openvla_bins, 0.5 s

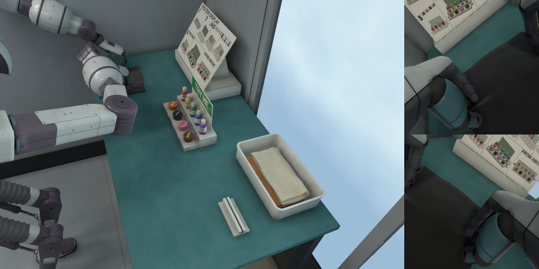R -412 -236 1556, -3 71 71, 92 -26 30, 23, tips 21 25 154, 30 69 154, 6 67 156. L -470 -373 1691, -4 71 71, -97 14 -18, 23, tips 21 -25 154, 30 -69 155, 6 -68 155. Base. Camera 968, 4 -71 -70

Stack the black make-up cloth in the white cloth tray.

128 128 128 128 128 128 0 131 155 120 127 113 121 129 122 123 128 128 128 128 128 128 0 130 110 124 128 139 125 129 134 126 128 128 128
